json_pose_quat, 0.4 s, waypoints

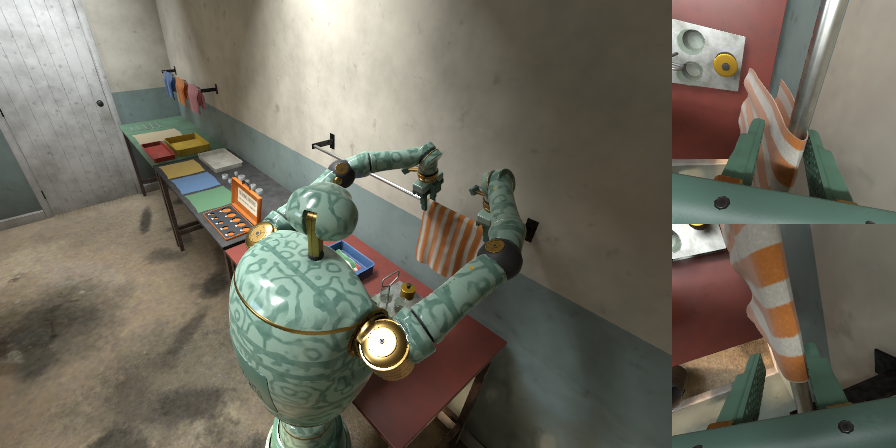R 632 -157 469, 29 -1 -96, 96 -2 29, 36. L 638 92 470, 29 0 -96, 96 -3 29, 36. Base. Camera -332 -506 1084, 55 63 -55, 76 -65 2
{"right": {"position": [0.632, -0.157, 0.469], "rotation": [0.108, 0.708, 0.690, 0.101], "gripper": 0.036}, "left": {"position": [0.638, 0.092, 0.470], "rotation": [0.102, 0.710, 0.689, 0.107], "gripper": 0.036}, "base": [0.000, 0.000, 0.000]}

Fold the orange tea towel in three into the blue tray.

{"right": {"position": [0.628, -0.156, 0.471], "rotation": [0.107, 0.708, 0.691, 0.101], "gripper": 0.035}, "left": {"position": [0.635, 0.092, 0.472], "rotation": [0.101, 0.709, 0.689, 0.106], "gripper": 0.035}}
